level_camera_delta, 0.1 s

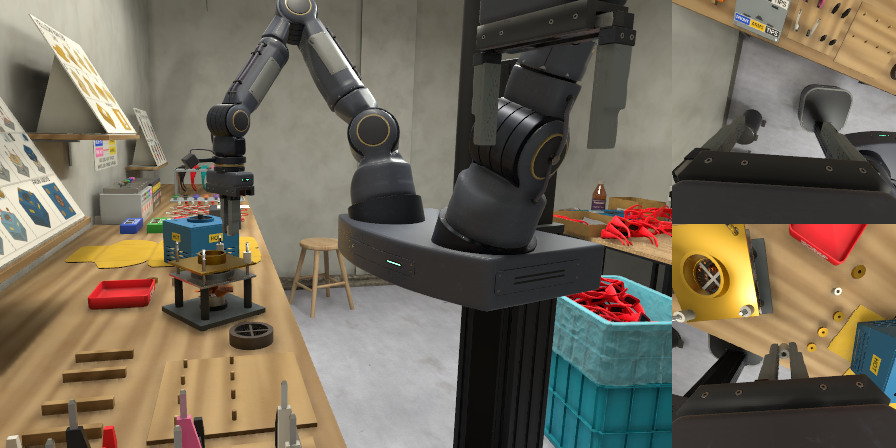R -221 196 1053, 0 100 0, -72 0 70, 14. L 171 -6 435, 0 100 0, -47 0 88, 110. Base. Camera 337, 0 17 99, 100 -2 0

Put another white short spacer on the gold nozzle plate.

R479471459500500500486 L500500500500500500500 B500500500
